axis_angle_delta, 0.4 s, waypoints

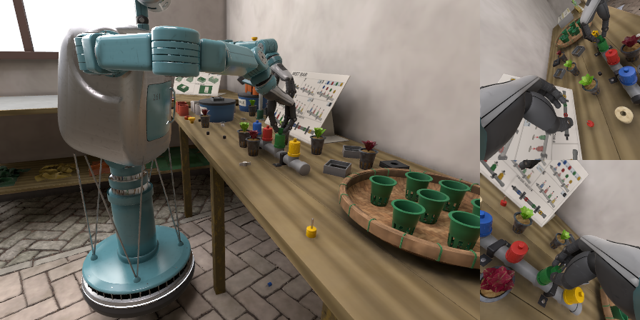R 583 -75 867, 0 0 -100, 88 47 0, 10, tips 15 35 124, 24 60 125, 6 61 126. L 584 221 919, 0 0 -100, -80 61 0, 32, tips 15 -24 124, 23 -70 125, 7 -70 125. Base. Camera 585 -961 1078, -13 93 -34, 99 15 1

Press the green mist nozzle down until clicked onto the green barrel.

right position: 0.0 0.0 -0.3; rotation: 0.01 -0.01 -1.00 8.9; gripper: 0.0; thumb: 0.2 0.8 -0.2; index: -0.1 -0.5 -0.1; middle: 0.0 -0.8 -0.3
left position: 0.0 0.0 0.0; gripper: 3.1; thumb: 0.0 0.0 0.0; index: 0.0 0.0 0.0; middle: 0.0 0.0 0.0
base: 0.0 0.0 0.0
